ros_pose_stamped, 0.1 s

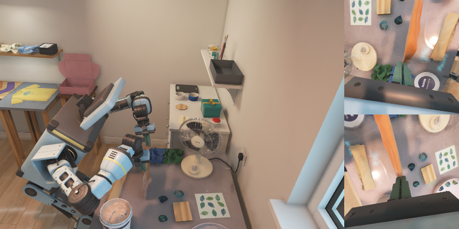R 505 -209 223, 23 19 -96, 97 0 23, 3. L 507 -12 232, 23 -19 -96, -97 1 -23, 2. Base. Camera 631 -1145 1129, 0 86 -52, 100 3 6
right_pose: {position: {x: 0.5047, y: -0.2089, z: 0.2229}, orientation: {x: 0.691, y: 0.707, z: 0.149, w: 0.017}}
right_gripper: {position: 0.0025}
left_pose: {position: {x: 0.5066, y: -0.0122, z: 0.2321}, orientation: {x: -0.689, y: 0.709, z: -0.149, w: 0.017}}
left_gripper: {position: 0.0025}
base: {forward: 0.0000, left: 0.0000, turn_left: 0.000}

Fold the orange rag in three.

right_pose: {position: {x: 0.4967, y: -0.2114, z: 0.2215}, orientation: {x: 0.693, y: 0.707, z: 0.142, w: 0.008}}
right_gripper: {position: 0.0032}
left_pose: {position: {x: 0.4991, y: -0.0149, z: 0.2307}, orientation: {x: -0.691, y: 0.709, z: -0.140, w: 0.008}}
left_gripper: {position: 0.0033}
base: {forward: 0.0002, left: 0.0000, turn_left: 0.000}
